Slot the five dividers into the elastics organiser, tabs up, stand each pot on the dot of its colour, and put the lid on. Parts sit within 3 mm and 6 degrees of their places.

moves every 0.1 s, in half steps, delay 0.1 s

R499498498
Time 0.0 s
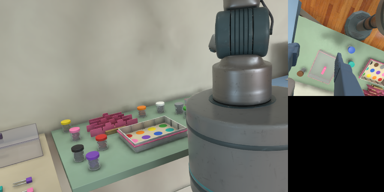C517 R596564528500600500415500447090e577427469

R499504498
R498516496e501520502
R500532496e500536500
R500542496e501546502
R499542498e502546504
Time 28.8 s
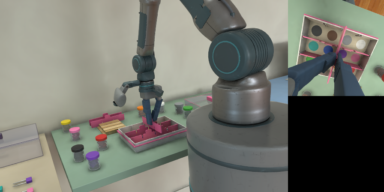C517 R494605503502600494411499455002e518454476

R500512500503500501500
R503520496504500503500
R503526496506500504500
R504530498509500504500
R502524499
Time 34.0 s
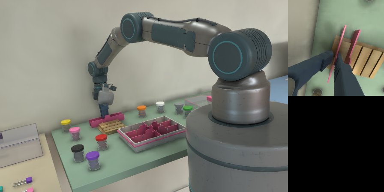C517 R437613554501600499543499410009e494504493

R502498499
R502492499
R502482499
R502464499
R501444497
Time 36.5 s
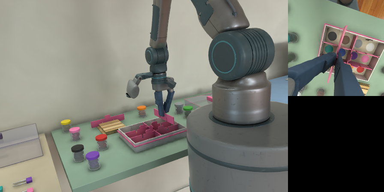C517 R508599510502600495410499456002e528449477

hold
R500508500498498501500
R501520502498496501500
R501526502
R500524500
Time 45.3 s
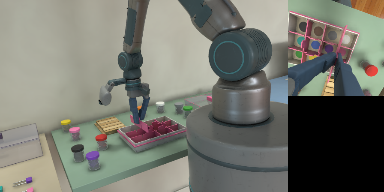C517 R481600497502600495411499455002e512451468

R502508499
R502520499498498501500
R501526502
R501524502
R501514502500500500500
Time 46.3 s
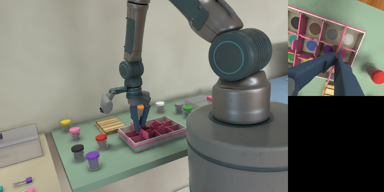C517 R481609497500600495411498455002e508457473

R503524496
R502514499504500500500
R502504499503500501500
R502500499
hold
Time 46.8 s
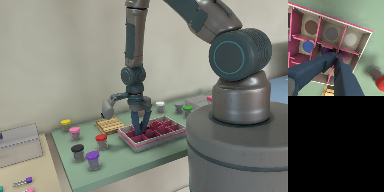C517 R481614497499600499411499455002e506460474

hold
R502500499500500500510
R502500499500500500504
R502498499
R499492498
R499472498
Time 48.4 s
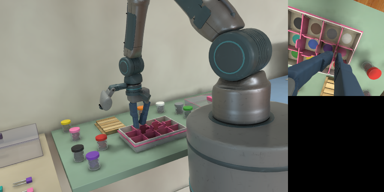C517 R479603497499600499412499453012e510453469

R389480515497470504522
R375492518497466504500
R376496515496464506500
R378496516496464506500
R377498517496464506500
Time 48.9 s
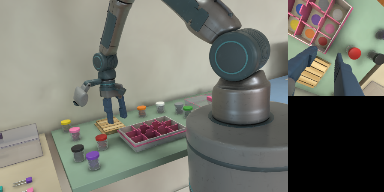C517 R450599501497600496428495431053e500460467

R377498517496464506500
R378500516496466504500
R387508516496468504500
R402516514496472504500
R433514509497480504500
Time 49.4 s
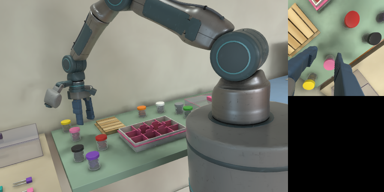C517 R417599505496599490455490411053e485479469

R462508505499490503500
R487504504502496504500
R498502501
hold
hold
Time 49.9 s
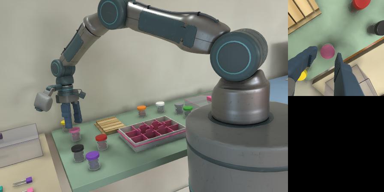C517 R406602506496599489464488407053e480490470

R503498501
hold
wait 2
R504510498
R505520497
R505524502
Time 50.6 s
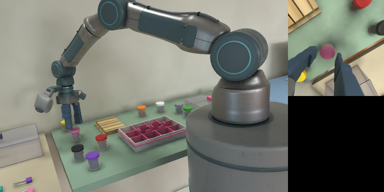C517 R406604506496599489464488407053e480491470

R504516504
R505508502
R504500500
hold
hold
R504498498498500501481
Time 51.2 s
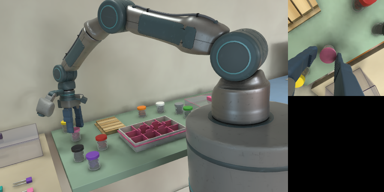C517 R407608507495599489464488407053e479493471

hold
R502496499500500500500
R502496499
R502494499
R504482498
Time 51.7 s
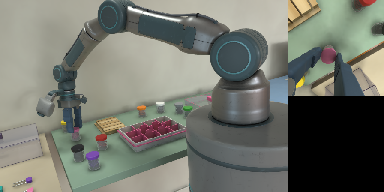C517 R407608506495599488464488407041e479493471

R504464498
R502442499
R504426500500500500494
R522430495
R546444488
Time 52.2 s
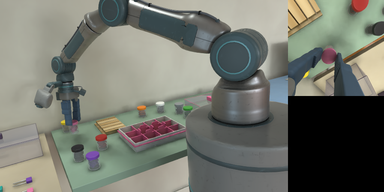C517 R407597506495599489464488407039e481487470

R574460478500498500500
R601474469
R614486468499498498500
R615494467499498498500
R614498468499498498500
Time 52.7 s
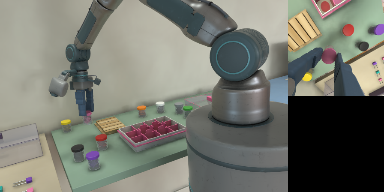C517 R428588501495599489465488407039e494465466

R614496468499498498500
R614496468499498498500
R614500468499498498500
R605508469499498498500
R592514474499498498500
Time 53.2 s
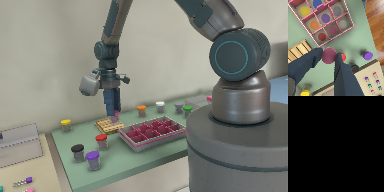C517 R458588493495599489467488406039e508450462

R564514481
R538508490
R517504494
R505504497
hold
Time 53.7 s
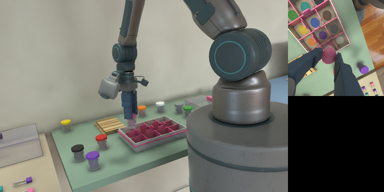C517 R473591489496599488468487406039e514447462

hold
hold
R502522499
R501546497
R501560497
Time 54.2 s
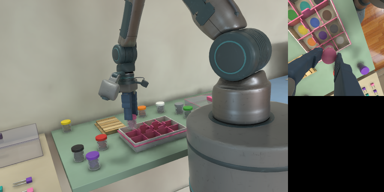C517 R473594489496599488468488406039e512448464

R502556499
R502540499
R502520499
hold
hold
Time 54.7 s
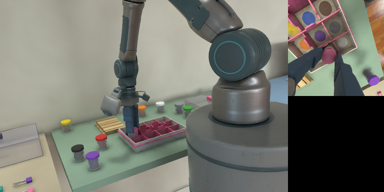C517 R473607489496599488468487406039e506456469

R502500499500500500514
hold
hold
hold
R503496501
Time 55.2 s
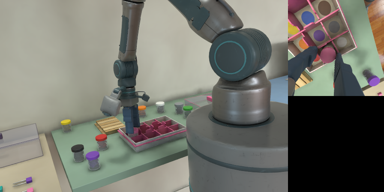C517 R473607488497599489468488406053e506456469

R501484497
R497472495
R481466489
R457466486
R420476480500502500500
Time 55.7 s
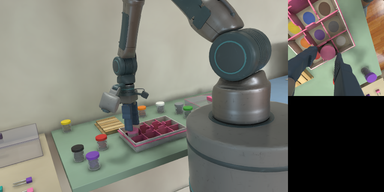C517 R472603488496599489468488406053e507454467

R395488474498504501500
R392502472498504501500
R402512475501504502500
R433514482
R463508489499502503500
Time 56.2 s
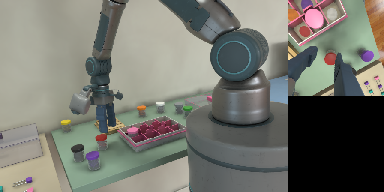C517 R446601481496599489465488407053e496459460

R487504496
R497504499
hold
hold
hold
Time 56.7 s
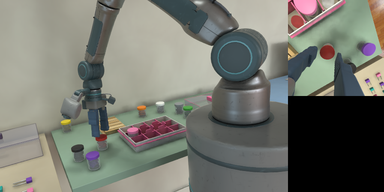C517 R441603479495599488464487407053e492462459

R504510498
R504522498
R503524501
R504518503
R505508502
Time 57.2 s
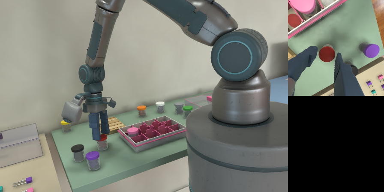C517 R441607479495599488464487407053e491464460

R504502500
hold
hold
R502496499500500500482
hold
hold
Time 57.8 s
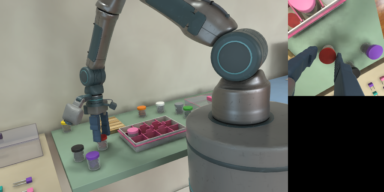C517 R441609480495599488464487407053e490465461

hold
R503496501
R503482501
R502464499
R502442499500500500494
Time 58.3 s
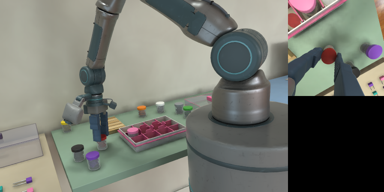C517 R441608480495599488464487407040e491464461

R505428502
R518430513
R537442529500498500500
R566462552500496500500
R589480570
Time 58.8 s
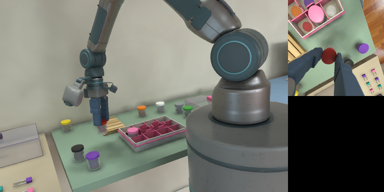C517 R445591483495599488465487407039e500454458

R593498574499496498500
R582512564501496497500
R557516543
R532510524
R514504511502498499500
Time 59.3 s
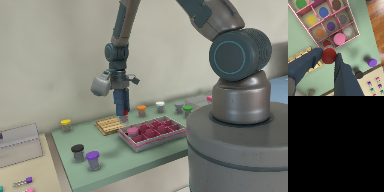C517 R465592500496599488468487406039e510452468

R506504504
R502502499
hold
hold
hold
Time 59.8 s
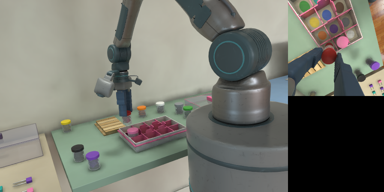C517 R467593502496599488468488406039e511453469

R502522499
R500548500
R500560500
R502556499
R504540498
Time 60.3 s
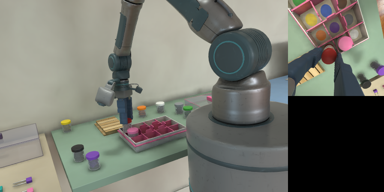C517 R466603502497599488468487406039e507458473

R504520498501502502500
R502506499
hold
hold
hold
R502498499500500500514
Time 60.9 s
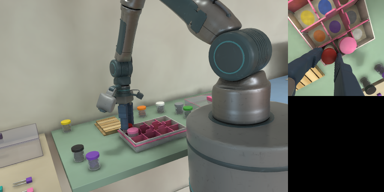C517 R467608502496599488468488406039e505462475

hold
hold
hold
hold
hold
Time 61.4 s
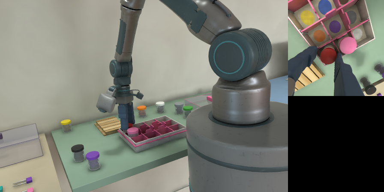C517 R467608502496599488468488406053e505462475

R501490497
R500478496
R497468486
R491462473
R478464451
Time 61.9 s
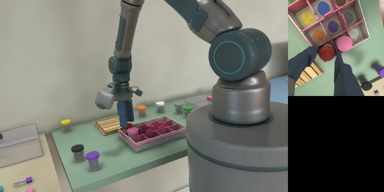C517 R466603500496599488468488406053e506459473

R464472424
R455484406500502500500
R453492403
R456496403498502501500
R457498405498502501500
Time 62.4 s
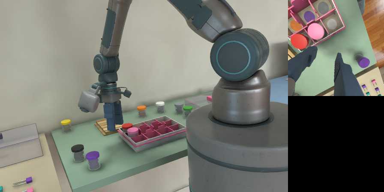C517 R455598478496599489467488406053e501454459

R457498405
R454498404498502501500
R456504408
R460512415499502503500
R469514435
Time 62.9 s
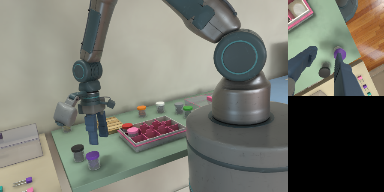C517 R443600452496599489465488407053e494453445

R483510457
R492506479498500501500
R499504494
R502502499
hold
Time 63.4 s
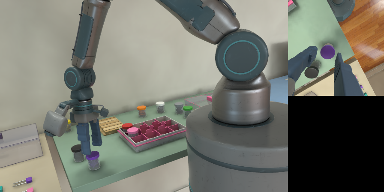C517 R440603444496599489464488407053e489456439

hold
R502510499
R504522498
R504524500
R504518503
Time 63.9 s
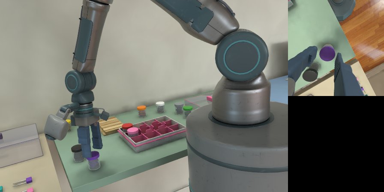C517 R440606444496599489465488407053e487458439

R504508503
hold
hold
hold
R503498501500500500481
hold
